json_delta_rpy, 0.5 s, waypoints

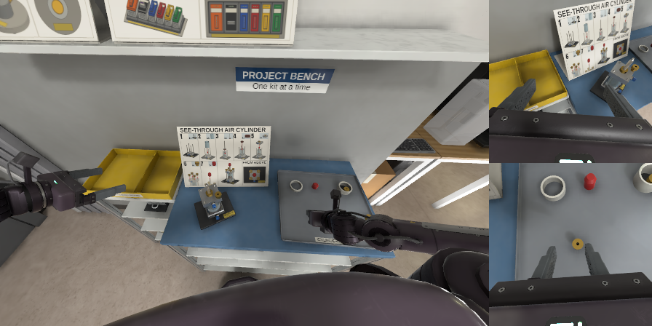R 338 -344 88, 54 -14 -83, -25 -97 1, 46. L 476 330 310, 61 -54 -57, -67 -75 0, 110. Base. Camera 128 -15 711, 64 -12 -76, -19 -98 0

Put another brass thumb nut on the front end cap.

{"right": {"position": {"x": -7.1, "y": -14.7, "z": -5.8}, "rotation": {"roll": 0.0, "pitch": -2.1, "yaw": -2.2}}, "left": {"position": {"x": 1.0, "y": 0.2, "z": -1.0}, "rotation": {"roll": 0.0, "pitch": 0.1, "yaw": 0.0}}, "base": {"forward": 0.1, "left": 0.0, "turn_left": 0.0}}
